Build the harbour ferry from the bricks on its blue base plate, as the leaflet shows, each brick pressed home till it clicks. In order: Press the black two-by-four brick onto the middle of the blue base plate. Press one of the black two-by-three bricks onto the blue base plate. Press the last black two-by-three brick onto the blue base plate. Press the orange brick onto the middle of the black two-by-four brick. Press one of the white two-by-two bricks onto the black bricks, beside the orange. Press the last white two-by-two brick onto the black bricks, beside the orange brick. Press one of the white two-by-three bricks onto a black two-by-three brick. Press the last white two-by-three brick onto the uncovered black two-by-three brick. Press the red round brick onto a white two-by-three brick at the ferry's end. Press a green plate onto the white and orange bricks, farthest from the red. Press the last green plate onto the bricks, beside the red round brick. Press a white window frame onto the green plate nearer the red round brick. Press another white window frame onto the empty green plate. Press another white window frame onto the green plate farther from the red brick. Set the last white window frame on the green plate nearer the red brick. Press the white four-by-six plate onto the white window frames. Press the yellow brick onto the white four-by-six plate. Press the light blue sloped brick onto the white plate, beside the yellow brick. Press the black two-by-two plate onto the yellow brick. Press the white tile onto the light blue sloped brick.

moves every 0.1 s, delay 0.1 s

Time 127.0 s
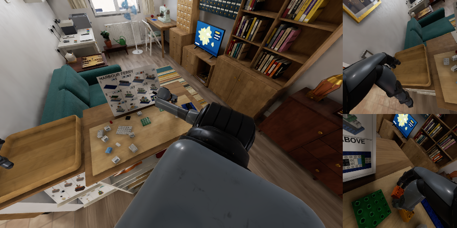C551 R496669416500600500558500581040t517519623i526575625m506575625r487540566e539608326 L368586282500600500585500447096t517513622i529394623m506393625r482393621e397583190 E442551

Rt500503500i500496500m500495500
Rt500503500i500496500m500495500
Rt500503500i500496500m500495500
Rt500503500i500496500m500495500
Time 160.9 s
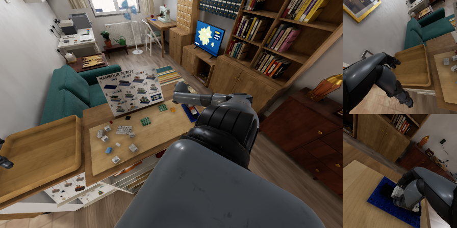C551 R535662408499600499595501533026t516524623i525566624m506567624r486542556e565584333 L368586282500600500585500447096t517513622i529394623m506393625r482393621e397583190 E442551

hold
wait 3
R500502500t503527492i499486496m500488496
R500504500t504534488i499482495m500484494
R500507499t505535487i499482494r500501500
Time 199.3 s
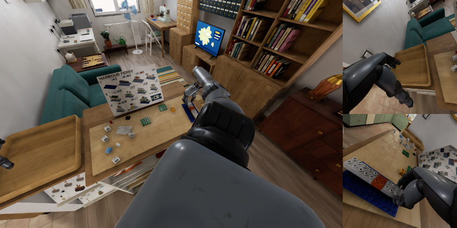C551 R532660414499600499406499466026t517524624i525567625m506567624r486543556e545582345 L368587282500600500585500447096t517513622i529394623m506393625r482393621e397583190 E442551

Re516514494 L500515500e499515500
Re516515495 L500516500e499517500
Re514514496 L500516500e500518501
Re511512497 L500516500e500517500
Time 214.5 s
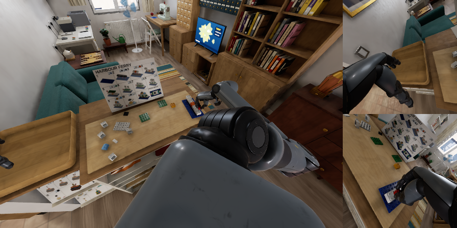C551 R546639380499600500421499561004t517536623i525561625m506553624r486543556e588588282 L368586282500600500585500447096t517513622i529394623m506393625r482393621e397583191 E442551

R502507499
hold
hold
R500500500
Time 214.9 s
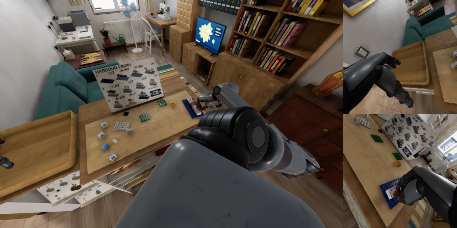C551 R547642380500600500421500561004t517536623i525561625m506553624r486543556e588589280 L368587282500600500585500447096t517513622i529394623m506393625r482393621e397583190 E442551

hold
hold
hold
R497504501494501495500
R494508502489501490500
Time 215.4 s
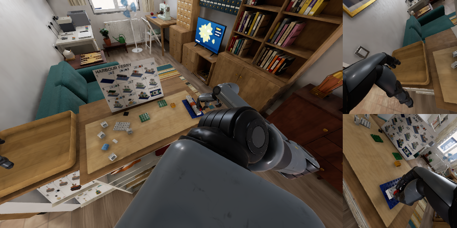C551 R547642380500600499421501562004t517536623i525561625m506553624r486543556e588589281 L368587282500600500585500447096t517513622i529394623m506393625r482393621e397583190 E442551

R495508503491500491500
R497507502496500495500
R500504499
R502502497
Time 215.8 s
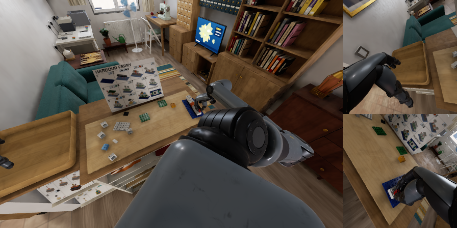C551 R546645380511599488423516561004t517536623i525561625m506553624r486543556e588587288 L368587282500600500585500447096t517513622i529394623m506393625r482393621e397583190 E442551

R503502497500500501500
R504502497501500502500
R504502497503499504500
R503502497505500507500i499489496m500497499
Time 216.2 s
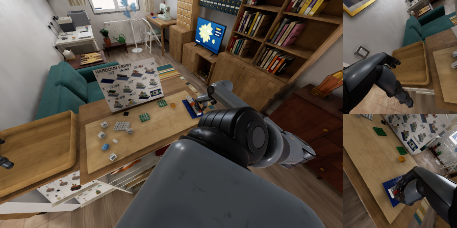C551 R547645380509599490422514561004t517536623i525561625m506553624r486543556e589587287 L368587282500600500585500447096t517513622i529394623m506393625r482393621e397583190 E442551

R503501498506500508500
R503501498507500508500
R502501499505500506500
hold
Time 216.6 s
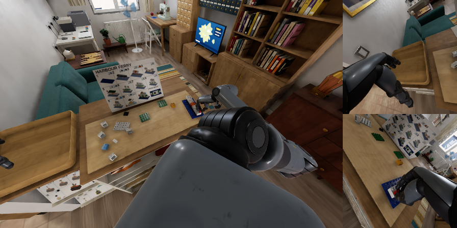C551 R547645379498600499421500562004t517536623i525561625m506553624r486543556e587589281 L368587282500600500585500447096t517513622i529394623m506393625r482393621e397583191 E442551

hold
Rt502511496i499490496m500498499
Rt501509498i499491497m500499500
hold
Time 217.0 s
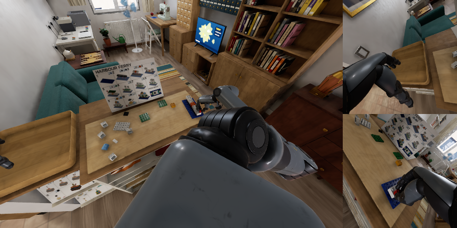C551 R547645379497600499421498562004t517536623i525561624m506553624r486543556e587590280 L368587282500600500585500447096t517513622i529394623m506393625r482393621e397583191 E442551

hold
R500503500t502512496i499490497m500498499
R499504500t502513495m500497498
R499504500t502514495i499489496
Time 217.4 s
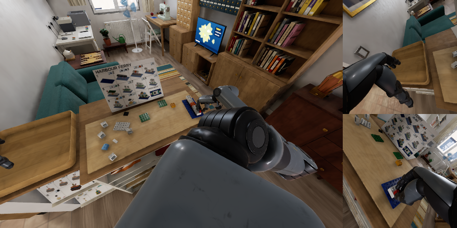C551 R547645379497600499421498562005t517536623i525561625m506553624r486543556e587590280 L368586282500600500585500447096t517513622i529394623m506393625r482393621e397583191 E442551

hold
hold
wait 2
R500503500t503518494i499488496m500496499
R500505500t503519493i499487495
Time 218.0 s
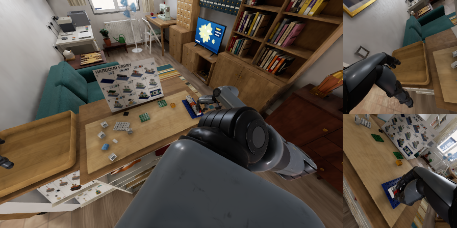C551 R547645379497600499421498562004t517536623i525560624m506553624r486543556e587590280 L368587282500600500585500447096t517513622i529394623m506393625r482393621e397583191 E442551

R500506500499500499500
R500507500m500496498
hold
R500507500
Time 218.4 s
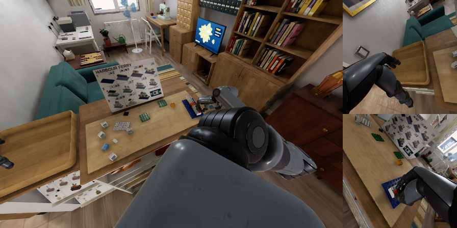C551 R547646380498600499421499562004t517536623i525560624m506552624r486543556e587590281 L368587282500600500585500447096t517513622i529394623m506393625r482393621e397583191 E442551

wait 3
R500504500t504528487i499483493m500492496
R500501500t503524490i499485495m500493497
Rt501508498i500495499m500498499
Rt500499500i500501500m500501500
Rt500498500m500502500
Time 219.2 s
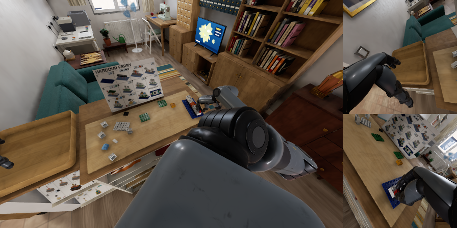C551 R547645379498600499421499562004t517536623i525560625m506552624r486543556e587590280 L368586282500600500585500447096t517513622i529394623m506393625r482393621e397583190 E442551

Rt500498500i500502500m500502500
Rt500498500i500502500m500503500
Rt500494500i501505500m500508501r500499502
Rt500490500i501510500m500517500r500498505
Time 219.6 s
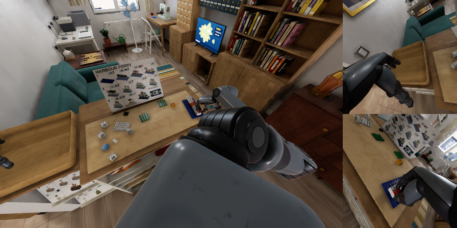C551 R547646379498600499421499562009t517533623i525563625m506554624r486543556e587590280 L368586282500600500585500447096t517513622i529394623m506393625r482393621e397583190 E442551

Rt500492500i501507500m500514500r500497506
Rm500508500r500498507
Rt500499500r500499505
Ri500498500r500500504
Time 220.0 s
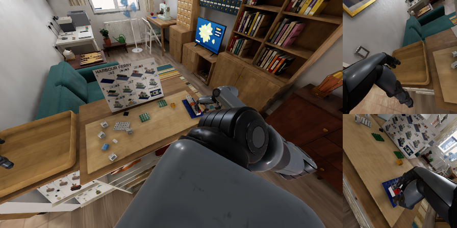C551 R547646379498600499421499562029t517524623i526571625m506570624r487540562e587590280 L368586282500600500585500447096t517513622i529394623m506393625r482393621e397583191 E442551

hold
hold
R500491500r500500501
R500482500
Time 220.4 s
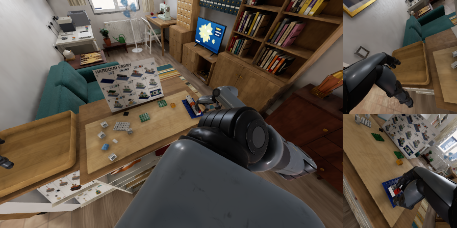C551 R547646379498600499421499562028t517524623i526569625m506569624r487540566e587590280 L368586282500600500585500447096t517513622i529394623m506393625r482393621e397583190 E442551

R500475500e498504499
R500474499e495508499
R500483500
R500494500
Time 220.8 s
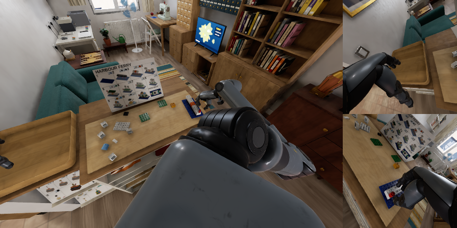C551 R547635379498600499421499562028t517524623i526569625m506569624r487540567e586591280 L368586282500600500585500447096t517513622i529394623m506393625r482393621e397583191 E442551

hold
hold
hold
hold
R499500499
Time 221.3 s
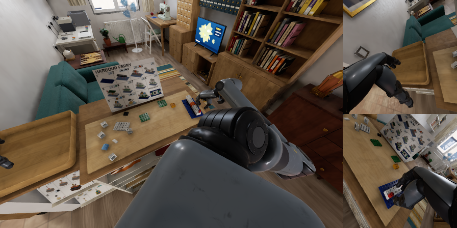C551 R547635379498600499421499562028t517524623i526569625m506569624r487540567e586591280 L368586282500600500585500447096t517513622i529394623m506393625r482393621e397583190 E442551

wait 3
Rt500499501i500502501
Rt500491502i501511502m500492496
Rt500478502i502523502m500482480
Rt501470499i503527500m500475461
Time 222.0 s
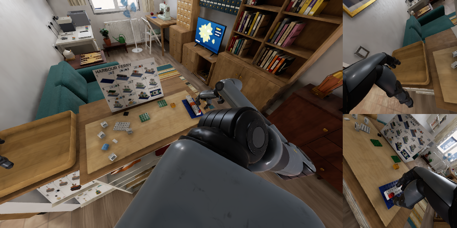C551 R547635379498600499421499562031t516522624i526572626m506568623r487540567e586591280 L368586282500600500585500447096t517513622i529394623m506393625r482393621e397583190 E442551

Rt500471497i502525497m500483459
Rm500495475
Rm500498490
Rm500500495
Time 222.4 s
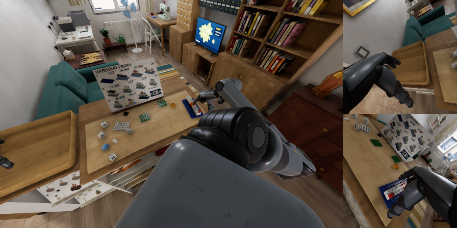C551 R547635379498600499421499562067t517490623i529603625m506544580r487540567e586591280 L368586282500600500585500447096t517513622i529394623m506393625r482393621e397583190 E442551

hold
R496500502500498500500t500505502i499491501
R488500506500495500500t500511502i499489501m500500499
R476501512500491500500i499487501
